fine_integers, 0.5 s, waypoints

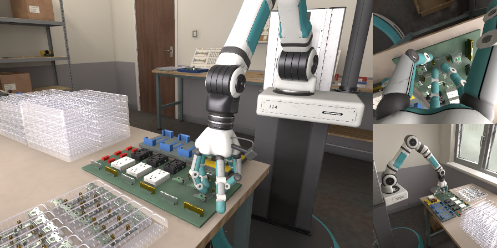R 574 -117 776, 13 -3 -99, 16 -99 5, 27, tips 0 -21 146, 112 -37 129, 13 18 147, -13 18 147, -113 -37 129. Base. Camera 1071 61 1103, -85 -43 -30, -45 89 0
57392,-11708,77632,30875,2537,1904,2719,0,-2130,14628,11247,-3657,12917,1260,1782,14672,-1259,1763,14688,-11327,-3682,12876,0,0,0

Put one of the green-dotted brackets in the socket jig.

57393,-11708,77631,30876,2538,1898,1097,0,-781,14650,11147,-3657,12917,1225,1789,14620,-534,762,14626,-11727,-3782,12476,12,0,0
